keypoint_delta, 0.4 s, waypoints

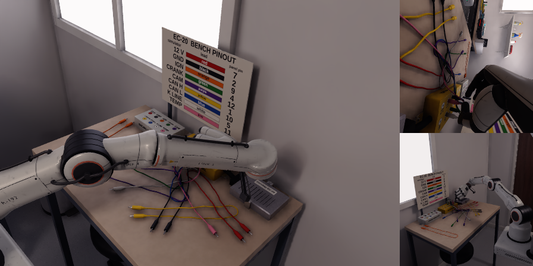R 71 675 873, 8 54 84, -99 -4 12, 4, tips 24 48 155, 25 86 157, 9 62 105, -14 57 94, -30 55 84. Base. Camera 778, 4 57 82, 100 -6 0

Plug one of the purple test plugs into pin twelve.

R455472500506543460519537469t501499500i500500499m500500501r500501499l500500500 B500500500
